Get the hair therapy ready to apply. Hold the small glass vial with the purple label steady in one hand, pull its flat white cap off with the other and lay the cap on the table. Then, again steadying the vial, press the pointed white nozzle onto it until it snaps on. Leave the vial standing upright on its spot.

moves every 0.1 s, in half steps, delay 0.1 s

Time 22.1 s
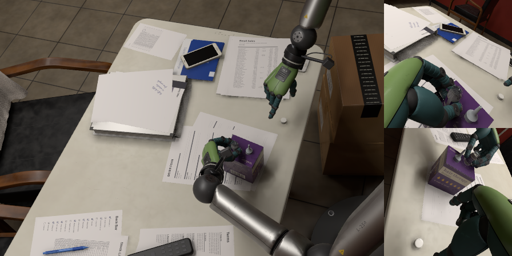C556 R531787454498600497431496428061t515495624i515599626m506544575r490540566l479539560e585676514 L492786417563563546559500419014t520470624i524442625m506442624r490457556l478458551e538753320

R468460456502494499500t500510499i500491499
R464468451500492500500t500512500i500489500
R463476447500492500500t500514500i500487500
R460482446502494499500t500512500i500488500
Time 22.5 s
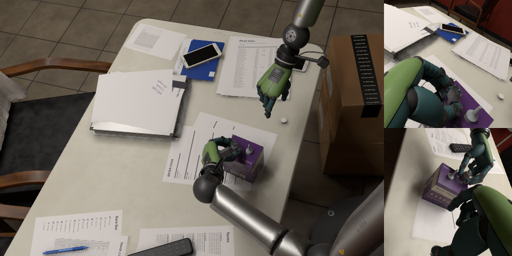C556 R525778445499600498434498425039t515510624i515585625m506544575r490540566l479539560e579667504 L492786417563563546559500419014t520470624i524442625m506442624r490457556l478458551e538753320

R460488444502494499500t500501500i500496500
R460490444500494500500t500502500i500496500m500500499r500500499l500500499
R462490445500494500500t500498500i499499500r500501500l501500500e473500446
R463492447502494499500t500503500i499496500r500500501e477504451
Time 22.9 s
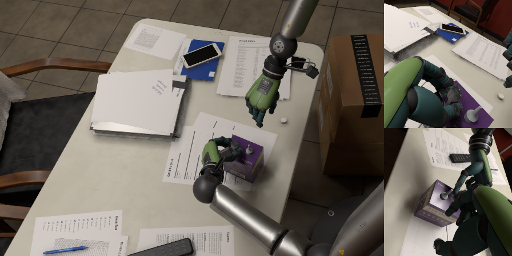C556 R516775433499600499438499421026t515518624i515575625m506544574r490540566l478539560e571664490 L492786417563563546559500419014t520470624i524442625m506442624r490457556l478458551e538753320

R464494451502494499500t500504500i500496500r500500501
R468496456500494500500r500499500
R472496461500494500500t500501500i500498500m500500501
R476498466t500502500i500498500e489512474
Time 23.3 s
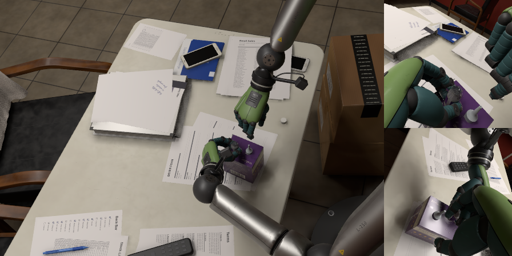C556 R509773422500600500442500418020t515522624i515571625m506544574r490540566l479539560e566665480 L492786417563563546559500419014t520470624i524442625m506442624r490457556l478458551e538753320

R480502471500498500500t501506499i501493499m500500499r500501498l500501499e490516482
R481504477500498500500t500502500i500498500m500500501r500501500l500501500e491516486
R489502487500498500500t500499500i500501500e496510493
Rm500500501r500500501l500500501e499504498
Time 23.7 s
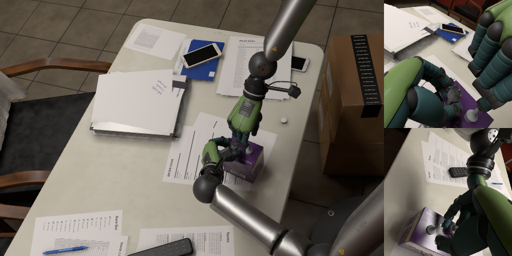C556 R504773416500600500444500417014t515526624i516567625m506544573r490540565l479539559e564668475 L492786417563563546559500419014t520470624i524442625m506442624r490457556l478458551e538753320

Rt500499500
hold
hold
hold
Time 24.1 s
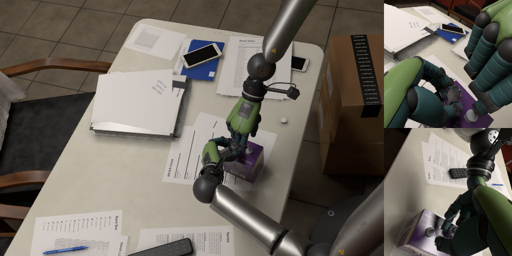C556 R504773415500600500444500417018t515523624i516570625m506544575r490540566l479539560e564668474 L492786417563563546559500419014t520470624i524442625m506442624r490457556l478458551e538753320

R497518499t500503500i500498500
R497534499t500502500i500499500e494534506
R500540500t500506499i500494499m500500498r500500498l500500498e493540511
R498536501t500503500i500497500m500500499r500499500l500499500e494534508
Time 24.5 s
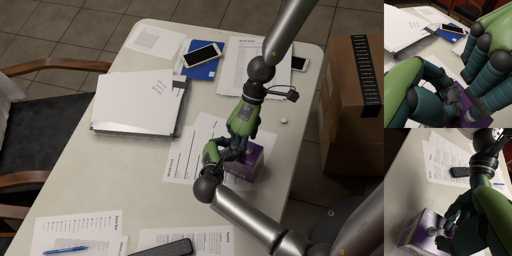C556 R504776415500600500444500417016t515525624i516569625m506544575r490540566l479539560e563672475 L492786417563563546559500419014t520470624i524442625m506442624r490457556l478458551e538753320

R497530499t500503499i500497499r500500499e495530504
R497524499t500499501i500501501m500500501r500500501l500500501e497522503
R498514501t500501500i500498500e499512503
Rt500505499i500494499m500500498r500500498l501501498e501502502
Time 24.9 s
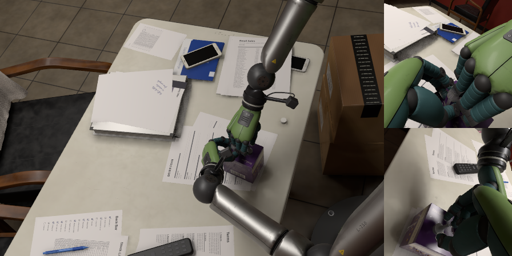C556 R503783415500600500444500417011t515528624i516566625m506543573r490540565l478539560e562678476 L492786417563563546559500419014t520470624i524442625m506442624r490457556l478458551e538753320

R500500500t500501500i500499500m500500501r500500501l501500500
Rt500499500i499502500m500500501r500500501
hold
hold
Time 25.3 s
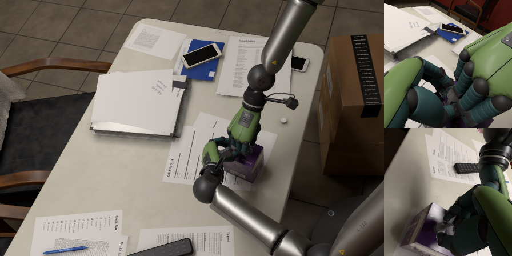C556 R504784415500600500444500417009t515530624i516564625m506543574r490540566l479539559e562679476 L492786417563563546559500419014t520470624i524442625m506442624r490457556l478458551e538753320

hold
Rt500504500i500496500
hold
hold
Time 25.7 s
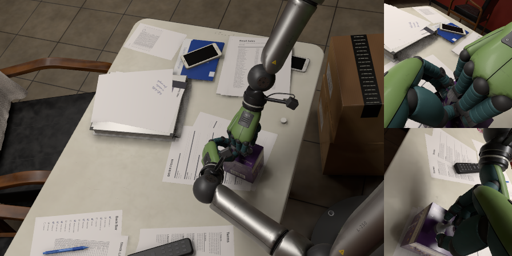C556 R504784415500600500444500417010t515529624i515565625m506543574r490540566l479539560e562679476 L492786417563563546559500419014t520470624i524442625m506442624r490457556l478458551e538753320

Rt500503500i501496500
Ri501496500
Rt500503500
Rt500503500i500496500
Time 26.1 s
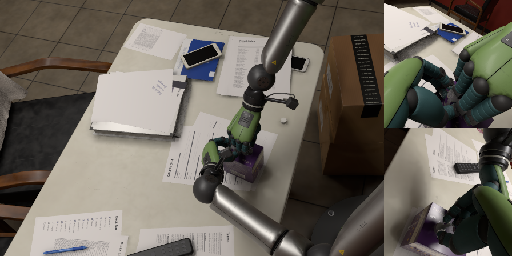C556 R504784415500600500444500417003t515533624i516560625m506543574r490540566l479539560e562679476 L492786417563563546559500419014t520470624i524442625m506442624r490457556l478458551e538753320

Ri500496500
Rt500503500i500496500
Rt499503500i500496500
Rt499500500i500499500
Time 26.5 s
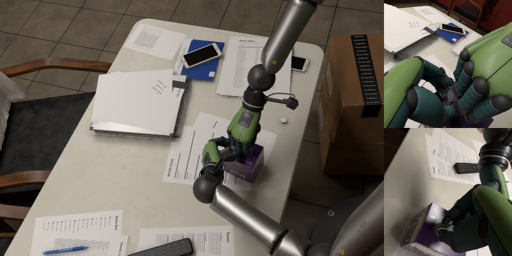C556 R504784415500600500444500417000t515536624i516556625m506543574r490540566l479539560e562679476 L492786417563563546559500419014t520470624i524442625m506442624r490457556l478458551e538753320

Rt500503499i501496498m500500499r500500499l500500499
Rt501507498i501492497m500500497r500500497l500500498
Rt502511496i502490496l500500497
R498492501499502498500m500500497r500500497
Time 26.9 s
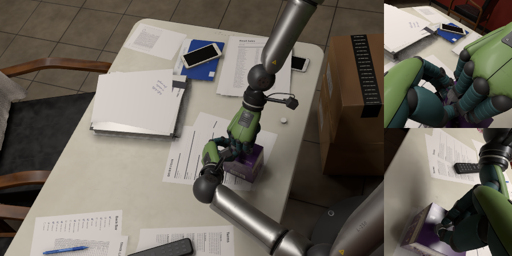C556 R504784415500600500444500417000t515536624i516555625m506543573r490540565l479539559e562678476 L492786417563563546559500419014t520470624i524442625m506442624r490457556l478458551e538753320

R496476501497506497500m500500497r500500497l501501497e505486509
R492464503494514494500i501490497m500500497r500500497e508482516
R489460506490520489500m500500497r500500497l501501498e508482518
R483460506487524486500m500500497r500500497l500500498e508488516
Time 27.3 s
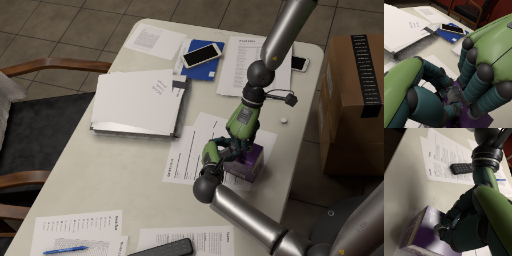C556 R503779415503600497440499420000t516538623i517554625m506544570r490540561l479540555e563676478 L492786417563563546559500419014t520470624i524442625m506442624r490457556l478458551e538753320

R474464509486528484500e506496517
R470476510487526486500i502490496m500500497r500501497l500500498e503508516
R466486512489522487500e500520513
R466496512490518491500e499526511
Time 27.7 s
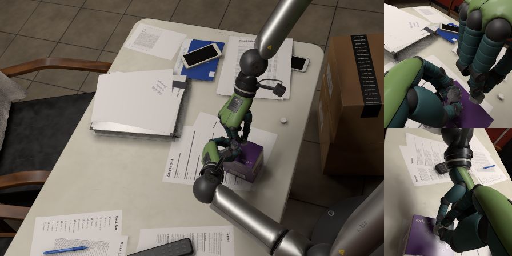C556 R499771416512598485426499433000t516538623i516554625m506544566r490540559l479540553e564675481 L492786417563563546559500419014t520470624i524442625m506442624r490457556l478458551e538753320

R468502511494512494500m500501498r499501499l500501499e499530509
R477504508497506497500e498524505
R489502504e499512503
Rm500501499r500501499l500501499e500502500
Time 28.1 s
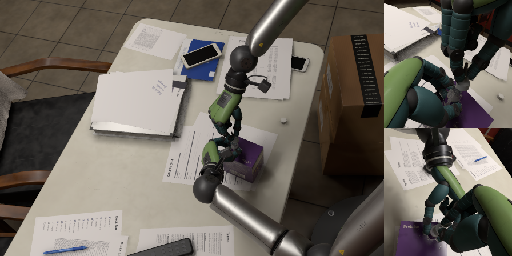C556 R492771418515597479420500441000t516538623i517554625m506545564r490541557l479541552e564681483 L492786417563563546559500419014t520470624i524442625m506442624r490457556l478458551e538753320

hold
hold
hold
hold
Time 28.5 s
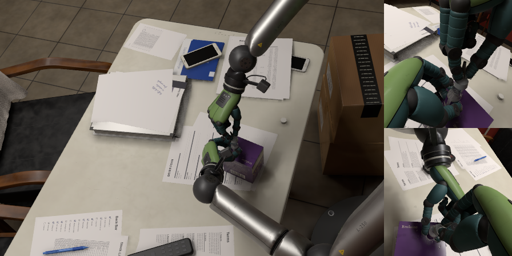C556 R492771419515597479419500441000t516538623i517554625m506546563r490542556l478542551e564681483 L492786417563563546559500419014t520470624i524442625m506442624r490457556l478458551e538753320

hold
hold
R498504501492504507500
R498508501486506513500
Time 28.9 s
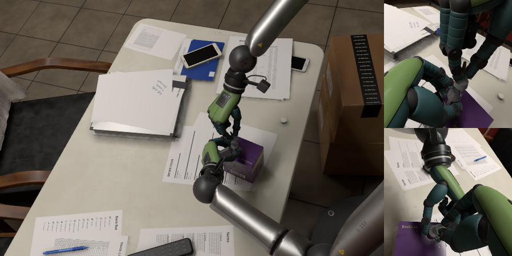C556 R492771419515597479419500441000t516538623i517554625m506546563r490542556l478542551e564681483 L492786417563563546559500419014t520470624i524442625m506442624r490457556l478458551e538753320

R499510503489504510500
R497510499e505520513
R501508496e502514506
R501504497e501506502
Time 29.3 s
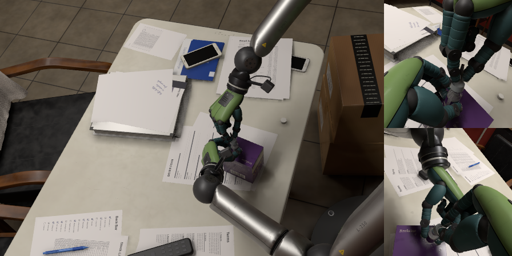C556 R492772418508596472418490443000t516538623i517554625m506546563r490542556l478542551e565686489 L492786417563563546559500419014t520470624i524442625m506442624r490457556l478458551e538753320

R501502497e500502500
R501502497
R501502497
R501502496503500501500
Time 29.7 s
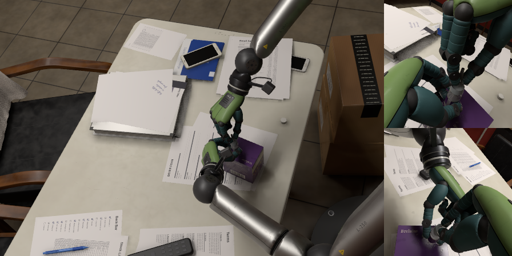C556 R492773418508596472418490443000t516538623i517554625m506546563r490542556l478542551e566687489 L492786417563563546559500419014t520470624i524442625m506442624r490457556l478458551e538753320

R502500493511500509500
R505500490522500516500
R505500490528500520500
R502500495525500519500
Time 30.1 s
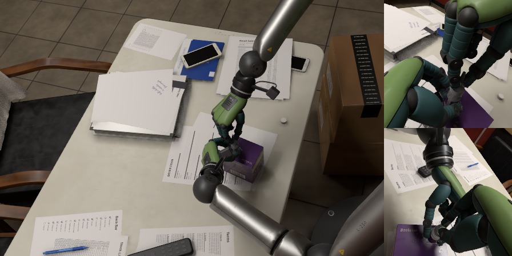C556 R493773417502598480419490442000t516537623i517554625m506546563r490542556l478542551e564679483 L492786417563563546559500419014t520470624i524442625m506442624r490457556l478458551e538753320

R499502498517500511500
R498504501
hold
R500502500
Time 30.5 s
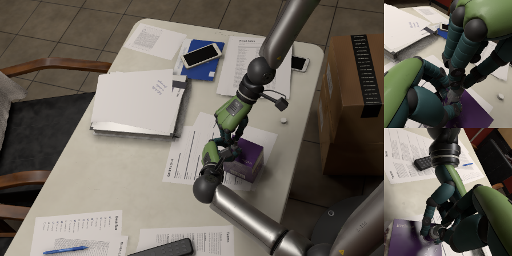C556 R493774416493600493420490441000t516537623i517554625m506546563r490542556l478542551e563669471 L492786417563563546559500419014t520470624i524442625m506442624r490457556l478458551e538753320

hold
hold
hold
hold
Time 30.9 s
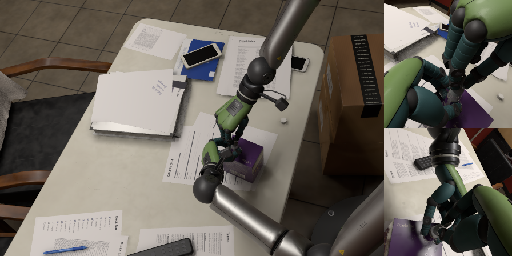C556 R493774416493600493420491441000t516537623i517554625m506546563r490542556l478542551e563669471 L492786417563563546559500419014t520470624i524442625m506442624r490457556l478458551e538753320

R500506500t501513496i502487495m500499500r500501500
R501512502t503523490i504476488m500499501r500500501l501499501
R501518502502500499500t504532484i506468481
R503524503i507468481
